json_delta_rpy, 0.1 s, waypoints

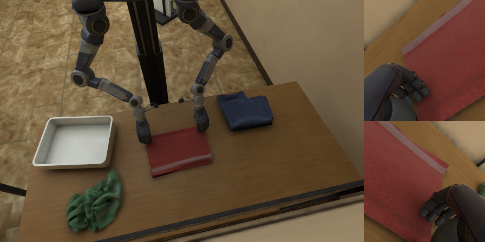R 414 -98 26, 9 1 -100, 99 7 9, 39, tips 15 20 124, 21 74 125, 4 74 125, -12 74 122, -27 77 109. L 405 211 27, 9 0 -100, -100 0 -9, 40, tips 15 -19 124, 21 -74 126, 4 -74 126, -12 -75 122, -27 -77 110. Base. Camera 951 10 1079, -50 9 -86, 20 98 -1

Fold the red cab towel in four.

{"right": {"position": {"x": 0.1, "y": -0.2, "z": -1.7}, "rotation": {"roll": 0.0, "pitch": 0.0, "yaw": -0.1}, "thumb": {"thumb_x": 0.3, "thumb_y": -0.2, "thumb_z": -0.2}, "index": {"index_x": 0.0, "index_y": 0.4, "index_z": 0.0}, "middle": {"middle_x": 0.0, "middle_y": 0.5, "middle_z": -0.7}, "little": {"little_x": -0.1, "little_y": -0.6, "little_z": 0.3}}, "left": {"position": {"x": -0.1, "y": -0.4, "z": -2.4}, "thumb": {"thumb_x": -0.1, "thumb_y": -0.1, "thumb_z": 0.1}, "index": {"index_x": 0.0, "index_y": -0.4, "index_z": 0.2}, "middle": {"middle_x": 0.0, "middle_y": 0.1, "middle_z": 0.0}, "little": {"little_x": 0.0, "little_y": 0.0, "little_z": 0.1}}, "base": {"forward": -0.4, "left": 0.0, "turn_left": 0.0}}
